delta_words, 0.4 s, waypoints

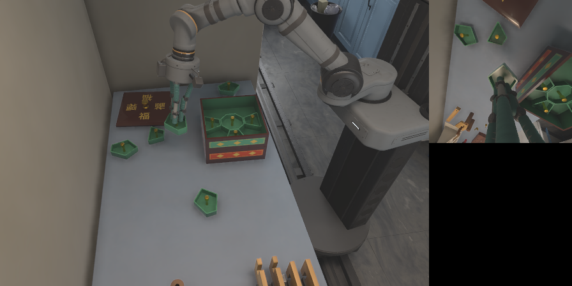R -122 697 772, -16 96 -24, 20 26 94, 13. Base. Camera 856, 0 73 69, 100 0 0

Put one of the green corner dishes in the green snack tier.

R right 116 up 16 away 105 ccw 19 close 4 B500500500
